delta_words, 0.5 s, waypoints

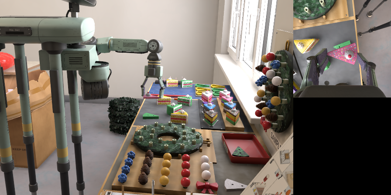R 33 430 1492, -5 98 -17, -96 0 29, 83. Base. Camera 553, 0 29 96, 100 -1 0

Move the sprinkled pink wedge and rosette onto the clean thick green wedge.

R down 15 tipaway 0 close 6 B500500500
